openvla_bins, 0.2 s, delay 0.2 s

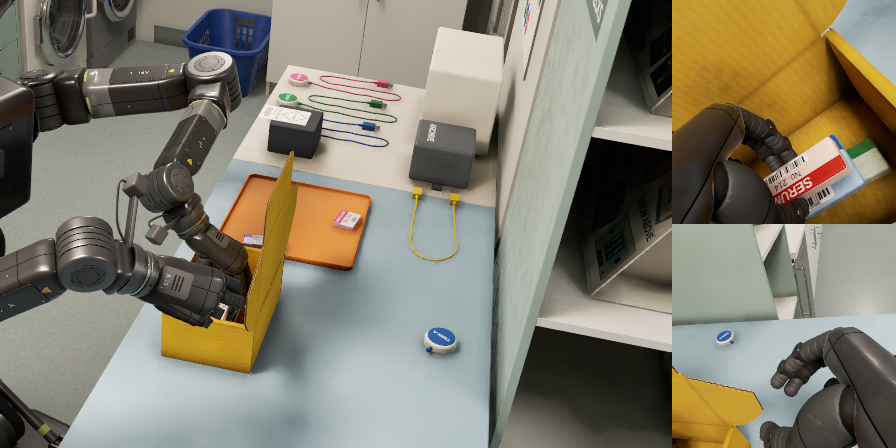R -168 92 1258, 14 22 96, 95 25 -20, 30, tips 15 24 124, 23 69 125, 7 70 125, -10 40 66, -21 39 59. L -196 132 1556, -10 85 51, -98 -17 9, 29, tips 16 -24 124, 24 -68 126, 6 -68 125, -10 -43 56, -22 -42 51. Base. Camera 1853, 12 -85 -52

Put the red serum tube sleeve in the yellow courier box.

128 128 128 128 128 128 79 128 128 128 128 128 128 128 128 128 128 128 128 128 128 128 128 128 128 128 128 129 38 127 132 130 128 126 129 129 126 129 128 128 128 128 128 128 128 128 128
